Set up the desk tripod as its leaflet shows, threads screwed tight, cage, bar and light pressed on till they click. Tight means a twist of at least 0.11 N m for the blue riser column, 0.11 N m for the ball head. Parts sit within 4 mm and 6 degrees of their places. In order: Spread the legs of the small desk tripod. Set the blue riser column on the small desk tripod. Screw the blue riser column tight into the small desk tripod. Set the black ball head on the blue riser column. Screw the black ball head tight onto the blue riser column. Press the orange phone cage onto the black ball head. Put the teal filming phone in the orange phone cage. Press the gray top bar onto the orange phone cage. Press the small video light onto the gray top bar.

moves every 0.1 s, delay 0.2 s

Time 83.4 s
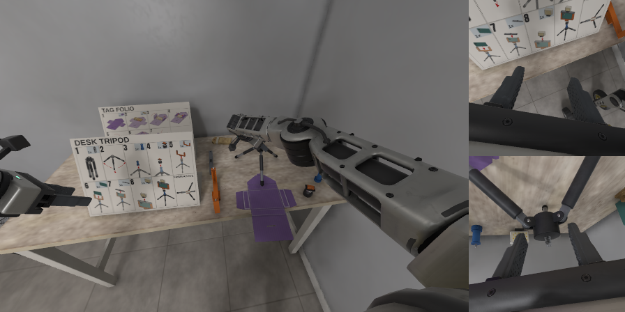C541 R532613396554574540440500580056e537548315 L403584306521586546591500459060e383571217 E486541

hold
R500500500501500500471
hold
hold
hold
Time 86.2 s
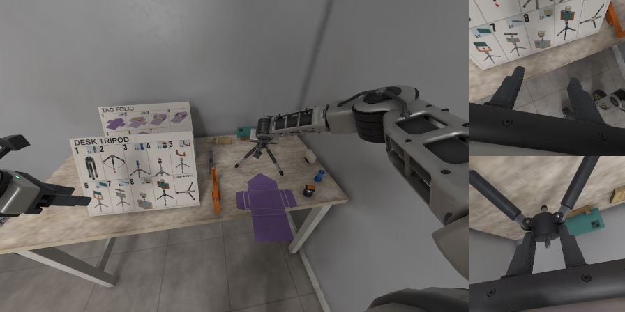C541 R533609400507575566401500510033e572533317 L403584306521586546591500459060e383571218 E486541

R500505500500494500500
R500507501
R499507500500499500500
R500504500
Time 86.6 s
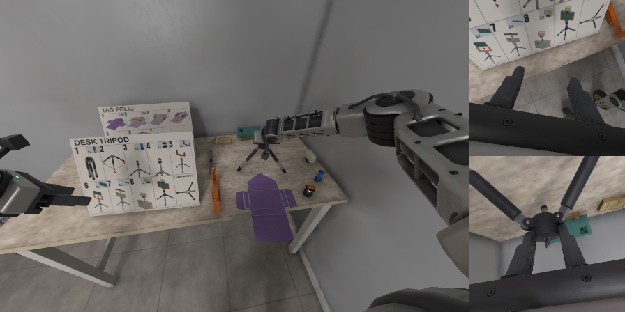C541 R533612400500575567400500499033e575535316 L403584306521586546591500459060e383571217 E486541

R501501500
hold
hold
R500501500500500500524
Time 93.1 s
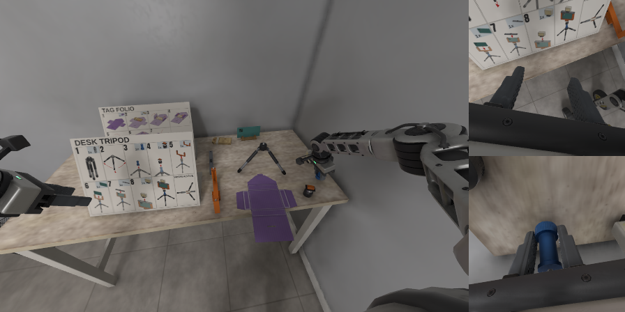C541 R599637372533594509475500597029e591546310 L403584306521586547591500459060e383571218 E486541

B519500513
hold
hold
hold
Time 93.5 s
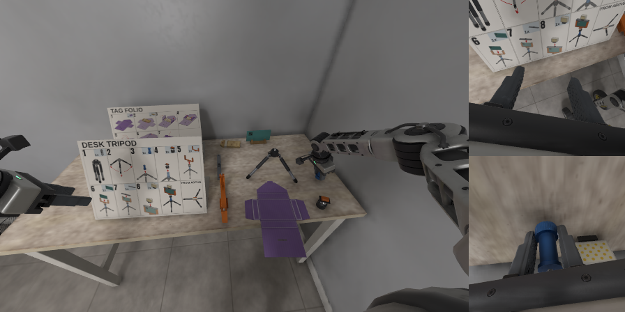C541 R599637371533594508475500597029e592546307 L403584306521586546591500459060e384571217 E486541

hold
hold
hold
hold
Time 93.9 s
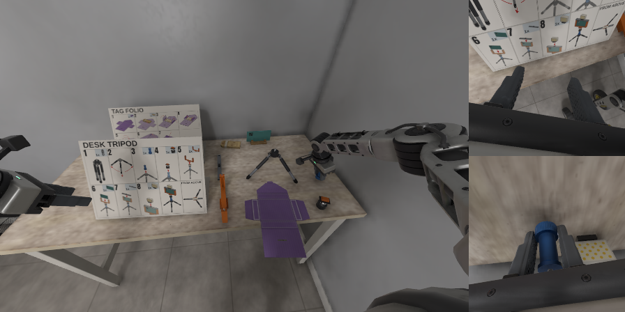C541 R599637371533594508475500597029e592546308 L403584306521586546591500459060e383571217 E486541

R498499501500499500500
R492492505500496500500
R483484509500492500500
R472475513500489500500
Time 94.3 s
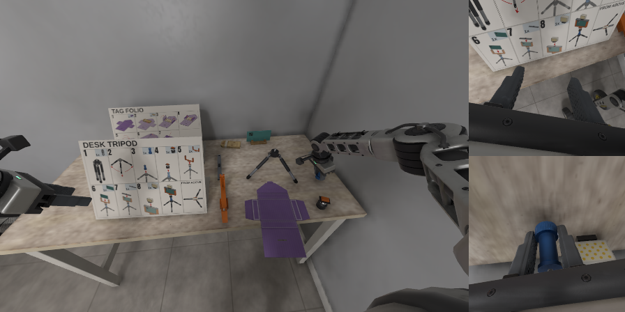C541 R598636372533594509473500596029e592545308 L403584306521586546591500459060e383571217 E486541

R465468516500487500500
R461465516500486500500
R460465514500485500500
R460465513500485500500e489482508
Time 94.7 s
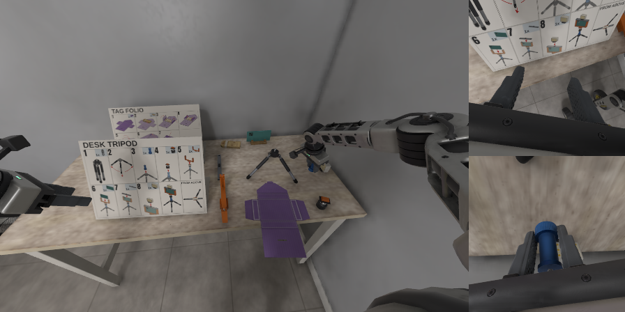C541 R586625378531594515458500591029e590539310 L403584306521586546591500459060e383571217 E486541

R460465512500485500500e488480507
R458466511500484500500
R457468510500484500500
R455473508500485500500
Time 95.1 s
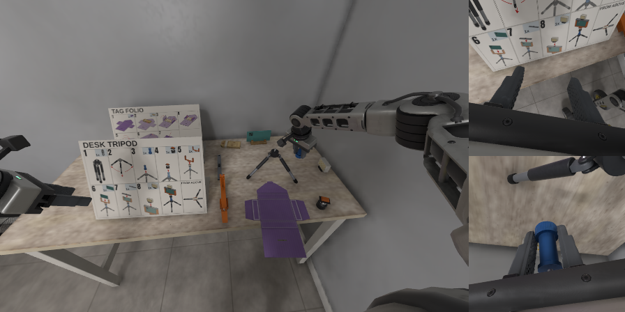C541 R565608384526594522435500576029e585531313 L403584306521586546591500459060e383571217 E486541

R455480507500486500500
R467496504500489500500
R482510502500492500500
R493512501
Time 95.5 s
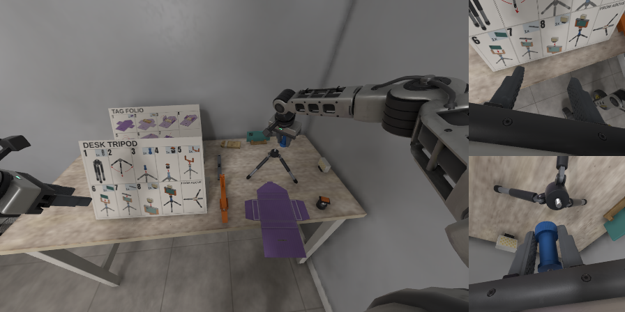C541 R549600386522594527422500563029e577529316 L403584306521586546591500459060e383571217 E486541

hold
hold
hold
R501505500
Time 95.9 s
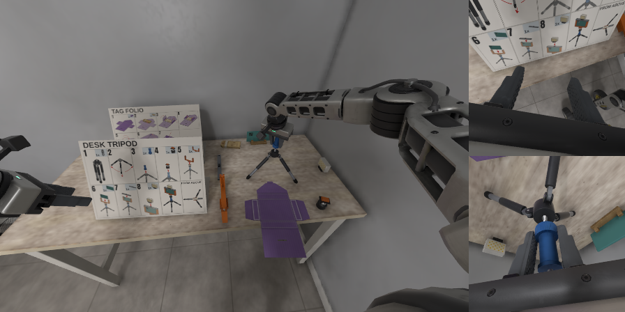C541 R546603387520594528419500559029e576530316 L403584306521586546591500459060e383571217 E486541

R501511500
R500513499
R500511499
R500507500501500500500
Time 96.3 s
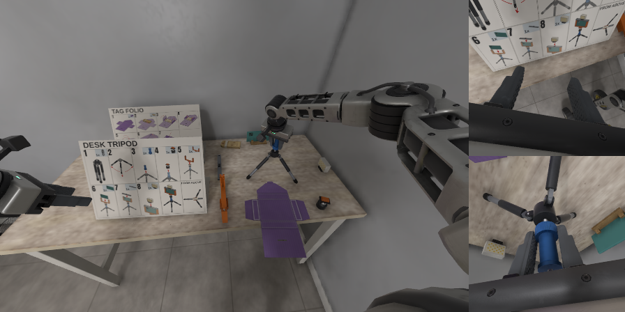C541 R546607386520594528419500559029e575532316 L403584306521586546591500459060e383571217 E486541

hold
hold
hold
R500501500500499501511
hold
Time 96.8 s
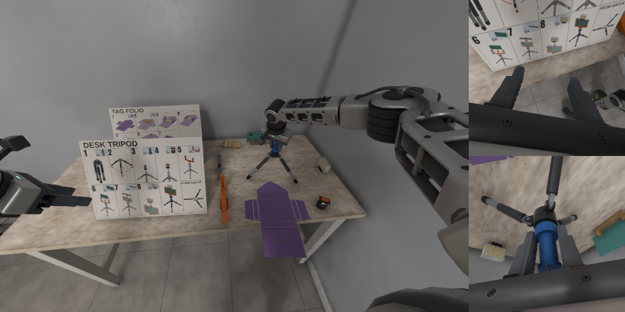C541 R546608387520594528419500559029e575533316 L403584306521586547591500459060e383571217 E486541

R500501500500500500500
hold
hold
hold
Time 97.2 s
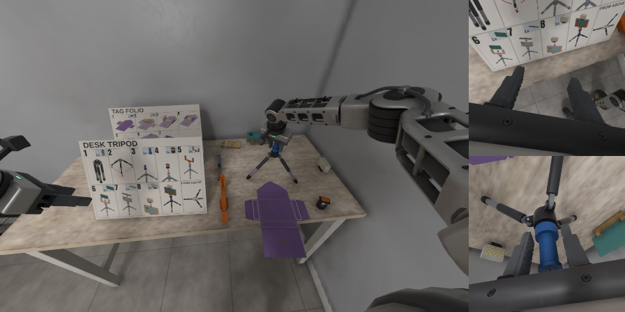C541 R546609386520594528419500559040e575533316 L403584306521586546591500459060e383571217 E486541

R500500500498500501500
R500500500495500503500
R500501500492500506500
R500501500490500508500
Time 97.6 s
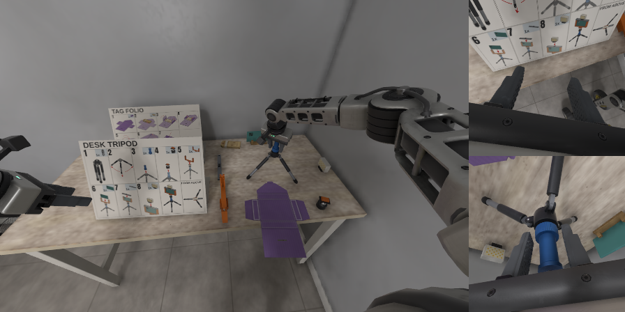C541 R546609386517596524419500559040e575534316 L403584306521586546591500459060e383571217 E486541

R500500499488500509500
R500500499488500509500
R499500500490500508500
R499500500492500506500
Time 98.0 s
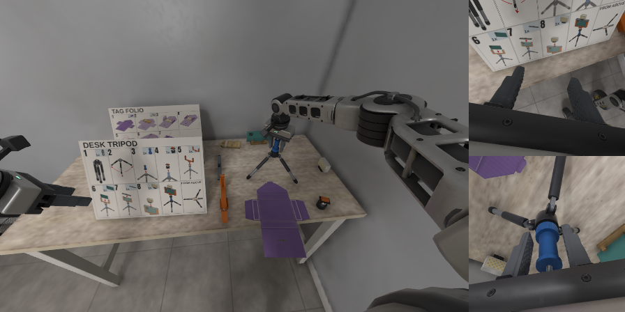C541 R546609386506599509419500559040e571537317 L403584306521586547591500459060e383571217 E486541

R500500499495500503500
hold
R500500500
hold
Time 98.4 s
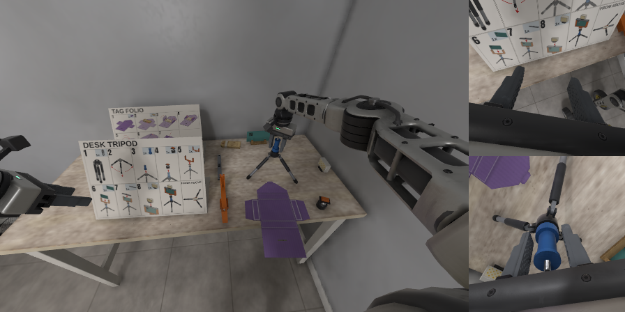C541 R546609386500600500419500559040e566539318 L403584306521586546591500459060e383571217 E486541

hold
hold
R500500500500500500484
hold
hold
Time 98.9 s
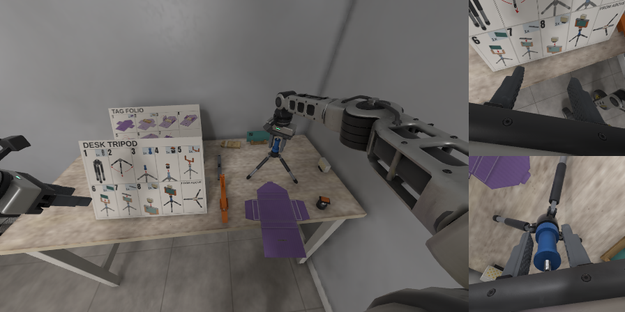C541 R546609386500600500419500559029e566539318 L403584306521586546591500459060e383571217 E486541

hold
R500501500500512500493
R500501500500532500500e499498500
R500502500500546500504
R500503500500551500500
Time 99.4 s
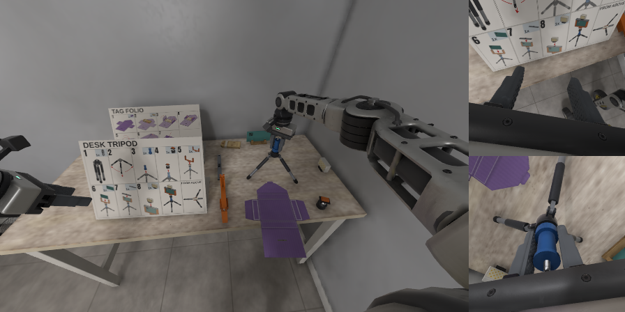C541 R546609386500600500434500575029e566539318 L403584306521586547591500459060e383571217 E486541

R500504500500552500500
R500504500500551500500e498498500
R500504500501551500500
R500504500500552500500
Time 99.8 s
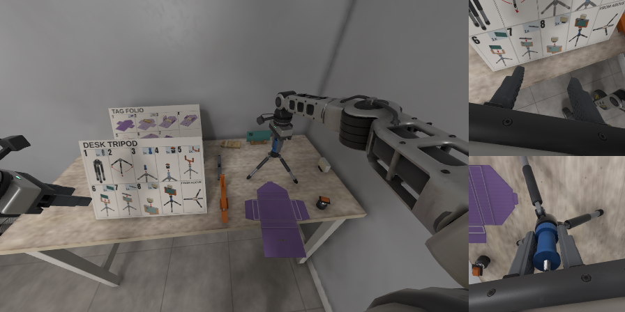C541 R546609386500600500505500600029e565539319 L403584306521586547591500459060e383571218 E486541

R500504500500552500500
R500504500500551500500
R500504500500551500500
R500504500500552500500
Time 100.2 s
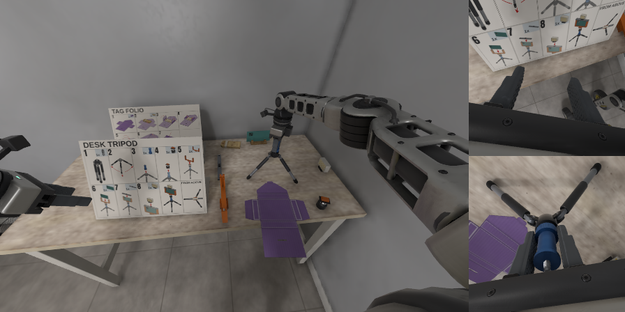C541 R546609386501600500567499574029e565539319 L403584306521586547591500459060e383571218 E486541

R500504500500552500500e499498499
R500504500500551500500e499498499
R500504500500551500500e499500500
R500504500500551500500e499501500
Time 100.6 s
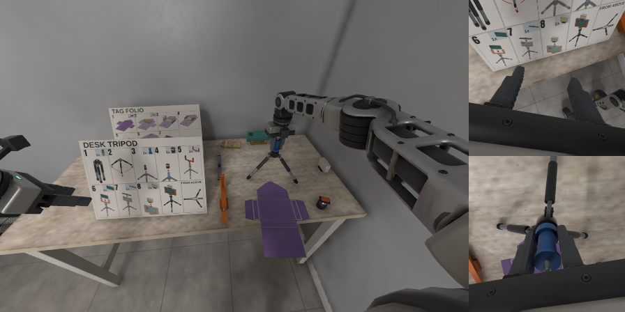C541 R546609386501600500600499496029e565538319 L403584306521586547591500459060e383571218 E486541

R500504500500551500500
R500504500500552500500
R500504500500552500500
R500504500500551500500e499499500
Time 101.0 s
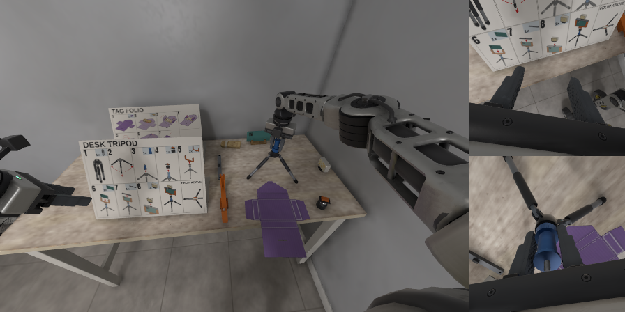C541 R546609386500600500576500435029e564538319 L403584306521586547591500459060e383571218 E486541

R500504500500551500500e500499499
R500504500500552500500e500500500
R500504500500552500500e500500500
R500504500500551500500e500499500
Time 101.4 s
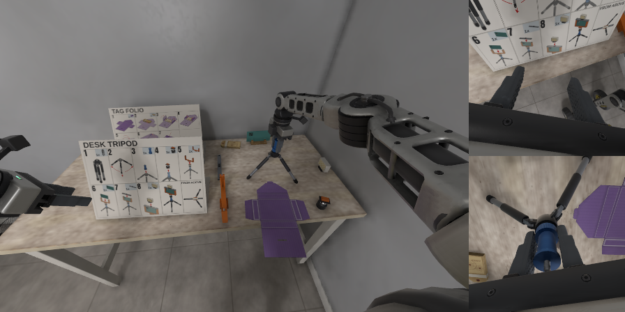C541 R546609386500600500498500400029e564537319 L403584306521586547591500459060e383571218 E486541

R500504500500551500500
R500504500500552500500
R500504500500540500500
R500504500500519500500
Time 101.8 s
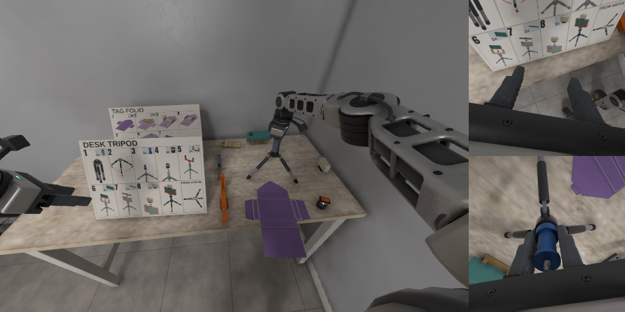C541 R546609386500600500436500423029e564537319 L403584306521586547591500459060e383571218 E486541

hold
hold
R500503500500500500511
hold
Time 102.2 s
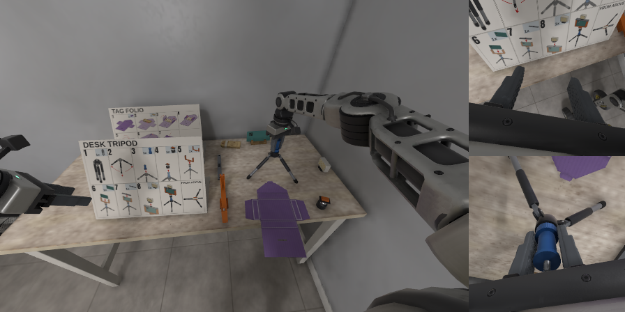C541 R546609386500600500418500443029e564537319 L403584306521586547591500459060e383571218 E486541

R500501500
R501498500500496500500
R501497500500478500500
R501498500500458500500
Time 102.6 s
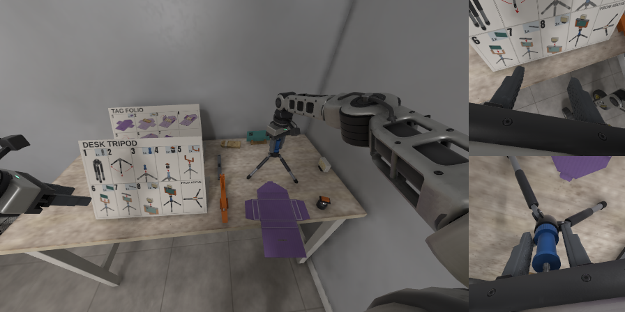C541 R546609386500600500419500442040e565537319 L403584306521586546591500459060e383571218 E486541

R500500500500449500500e500500500
R500500500500448500500
R500500500500448500500
R501500500500448500500
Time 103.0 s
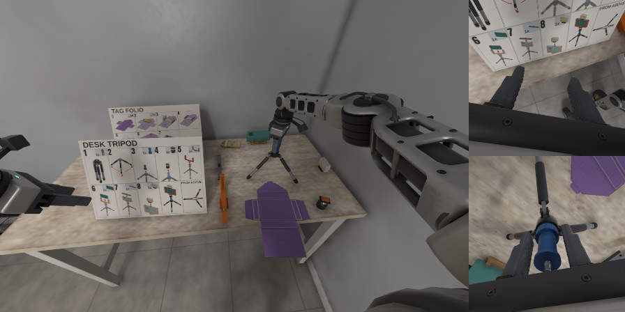C541 R546609386500600500475500403040e565537318 L403584306521586547591500459060e383571217 E486541

R500500500500448500500e499499501
R500500500500448500500
R499500500500448500500
R500501500500448500500
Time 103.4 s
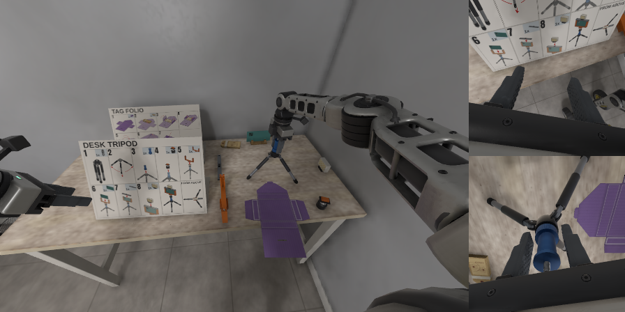C541 R546609386500600500551500414040e565537318 L403584306521586546591500459060e383571217 E486541

R500501500500448500500
R500500500500448500500e500500500
R500500500500448499500
R500499500500448499500
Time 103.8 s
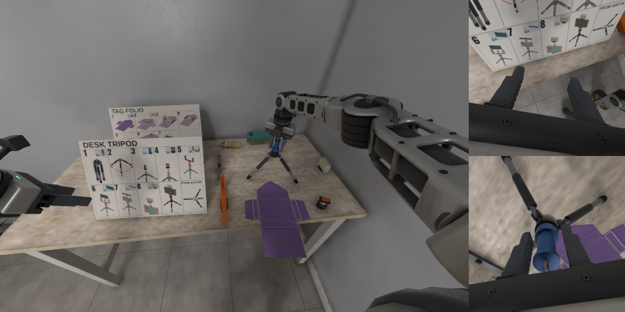C541 R546609386500600500597500475040e565538318 L403584306521586546591500459060e383571217 E486541

R500500500500448500500
R500500500500448500500e500499501
R500500500500448500500
R500500500500448500500
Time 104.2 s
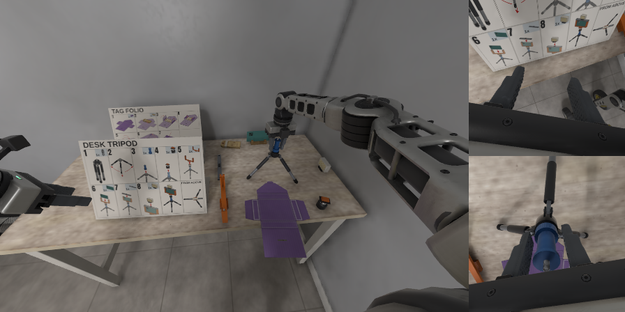C541 R546609386500600500591500542040e566538318 L403584306521586546591500459060e383571217 E486541

R500501500500448500500
R500500500500448500500
R500500500500448499500e499499501
R500500500500448499500
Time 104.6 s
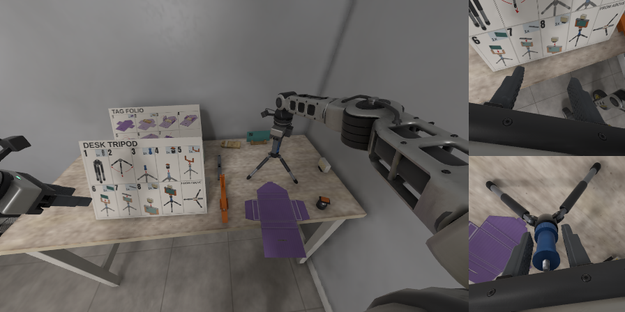C541 R546609386500600501534499594040e566539318 L403585306521586546591500459060e383571217 E486541

R500500500500448500500
R500500500500448500500
R500500500500448500500e499498501
R500500500500448500500
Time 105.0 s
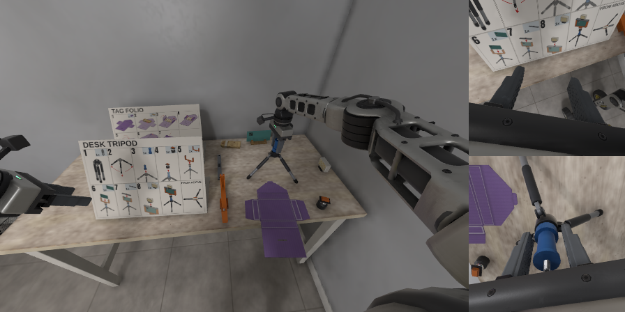C541 R546609386500600501458499591040e566539318 L403584306521586546591500459060e383571217 E486541

R500500500500448500500
R500500500500452500500
R501500500500470500500
hold
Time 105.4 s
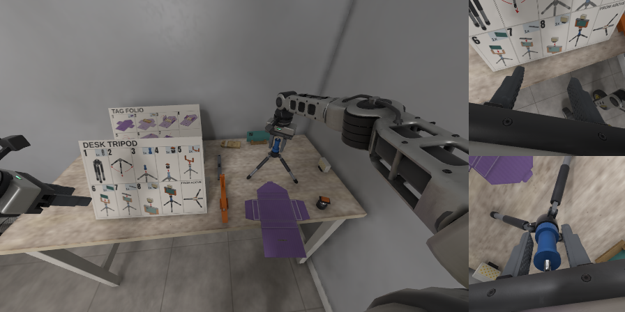C541 R546609386500600501404499527040e566539318 L403584306521586547591500459060e383571217 E486541

hold
R500500500500500500500
hold
R500500500500500500484
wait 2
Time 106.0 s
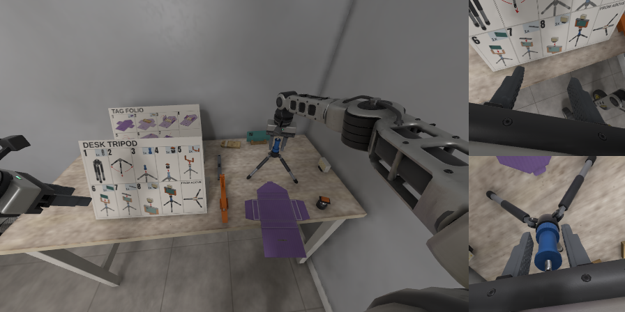C541 R546609386499600500402499518040e567539318 L403584306521586546591500459060e383571217 E486541

hold
hold
hold
R500500500500504500500
R500501500500522500493
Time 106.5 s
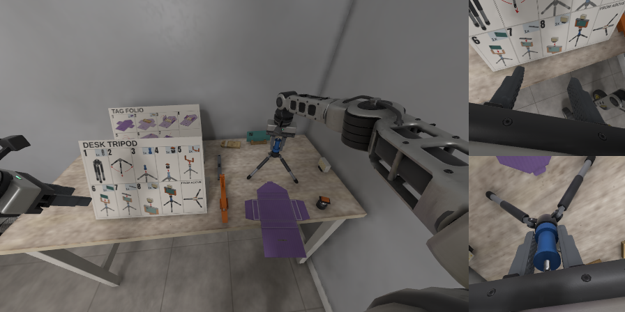C541 R546609386499600501402499518029e567539318 L403584306521586546591500459060e383571217 E486541

R500502500500541500504
R500503500500550500500e497499502
R500504500499552500500
R500504500499552500500
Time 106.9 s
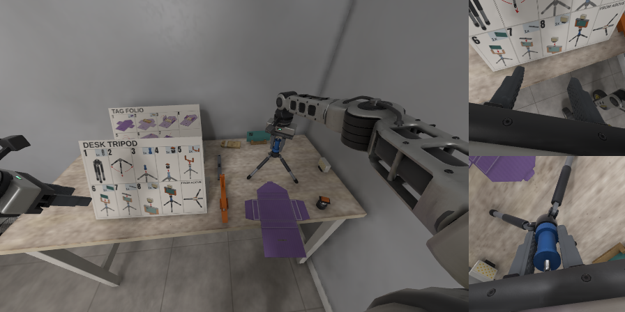C541 R546609386500600501423499564029e566539318 L403584306521586547591500459060e383571218 E486541

R500504500500552500500
R499504500500552500500
R499504500500552500500e498498501
R500504500499552500500
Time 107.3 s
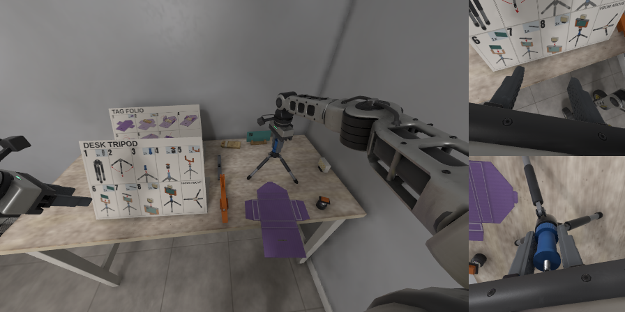C541 R546609386500600501491499600029e566540318 L403585306521586547591500459060e383571218 E486541

R500504500499552501500
R500503500500552501500
R500503500500552500500
R500503500500552500500
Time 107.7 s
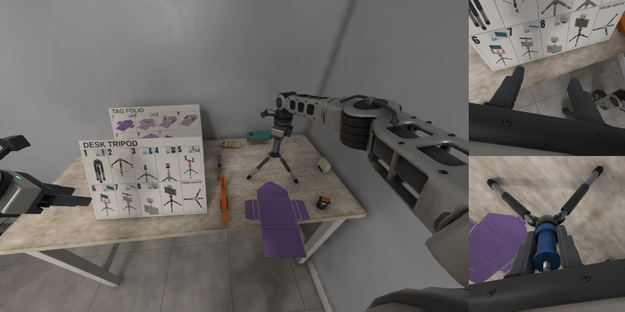C541 R546609386499600500564500577027e566539318 L403584306521586547591500459060e383571218 E486541

R500503500500552500500e499497500
R500503500499552501500
R499503500499552501500
R499503500500552500500
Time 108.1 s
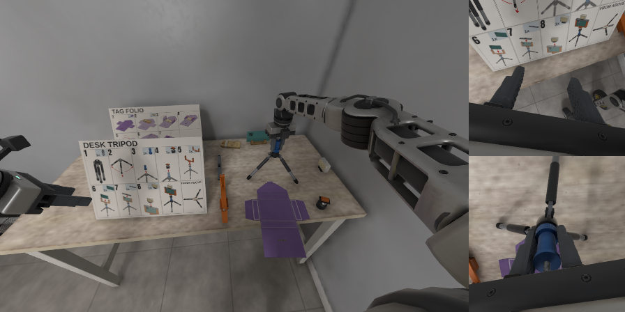C541 R546610386499600500600501499027e565539318 L403585306521586547591500459060e384571217 E486541

R499503500500552500500
R499503500500552501500
R499503500500552501500e500497501
R499503500500552501500
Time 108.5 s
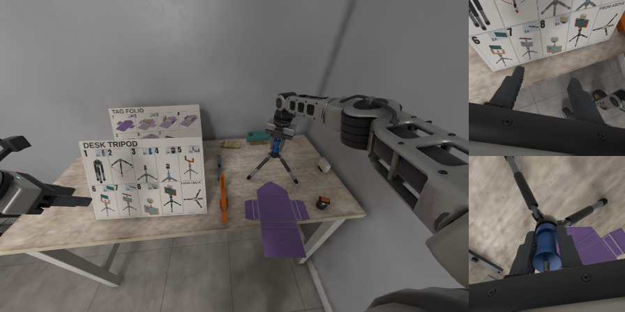C541 R546610386500600501577501436027e566539318 L403585306521586547591500459060e384572217 E486541

R499503500500552500500
R499503500500552500500
R499503500500552501500
R499503500500552501500e499499501
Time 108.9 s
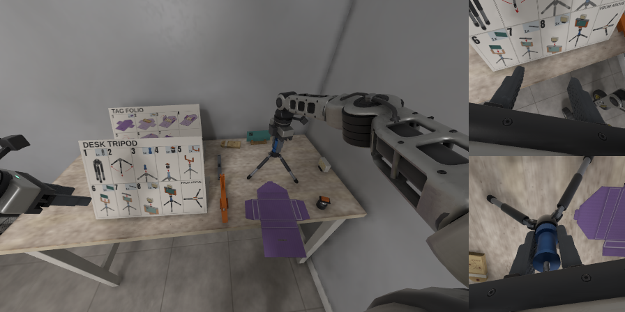C541 R546609386500600501509501400027e566537319 L403584306521586547591500459060e383571218 E486541

R499503500500552500500
R499503500500551500500
R499503501500548501500
R499503501500530500500
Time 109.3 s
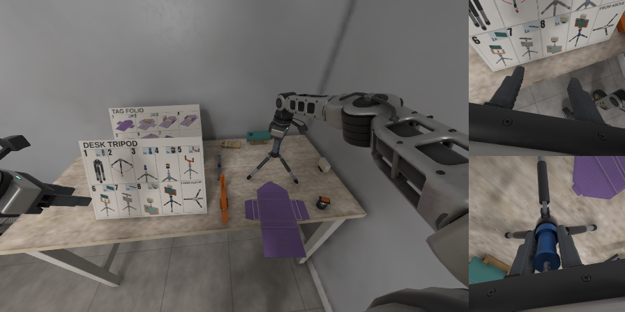C541 R546610386500600501436501423027e565537319 L403584306521586547591500459060e383571218 E486541

R499503501500511500500
hold
hold
R499502501500499500513
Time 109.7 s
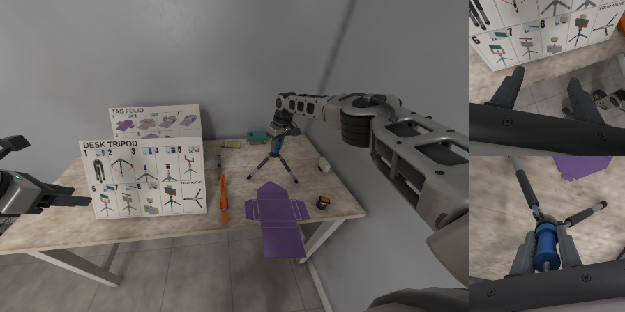C541 R546610386500600501417500444027e565537319 L403584306521586547591500459060e383571218 E486541

hold
R500501500
R500498500500496500500
R501497500500478500500e500496500
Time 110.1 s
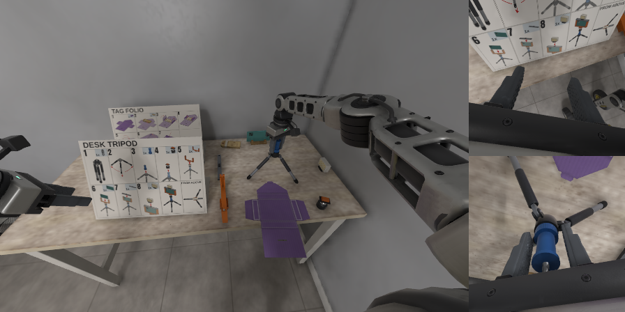C541 R546610386500600501418500442040e565537318 L403584306521586546591500459060e383571217 E486541

R500499500500459500500
R500499500500450500500
R500500500500448500500
R500500500500448500500
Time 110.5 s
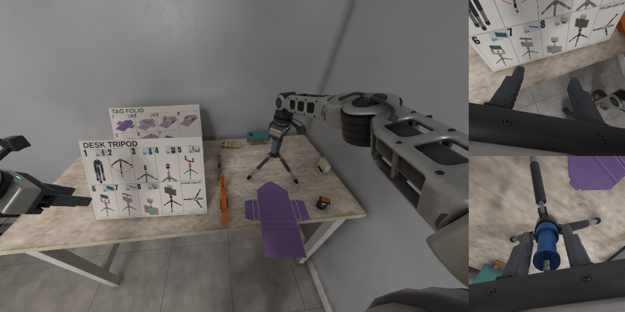C541 R546610386500600501456501410040e565537318 L403584306521586547591500459060e383571217 E486541

R500501500500448500500e500498499
R500501500500448500500
R499500500500448500500
R499500500500448500500
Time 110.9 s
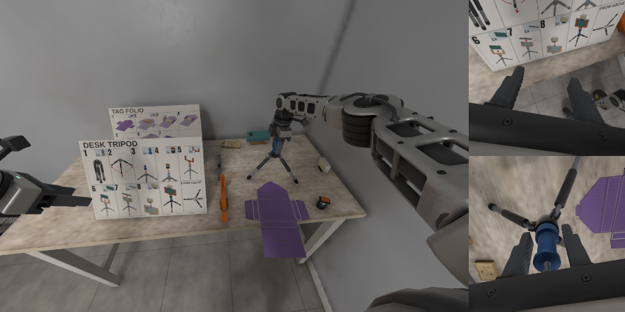C541 R546610386499600501542501409040e565537318 L403584306521586546591500459060e383571217 E486541

R500500500500448500500
R501500500500448500500
R500500500500448500500
R500500500500448500500e499498499
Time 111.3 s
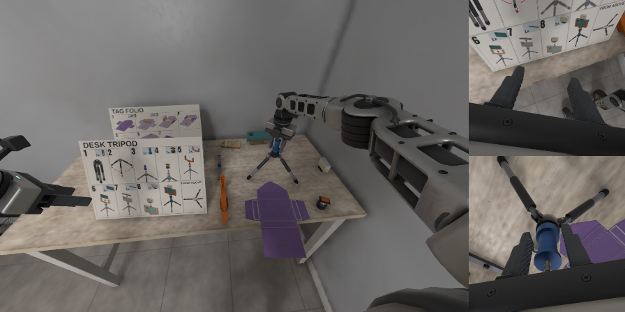C541 R546610386499600500590501457040e566539318 L403584306521586546591500459060e383571217 E486541

R500500500500448500500
R500499500501448500500
R500500500500448500500
R500500500500448499500
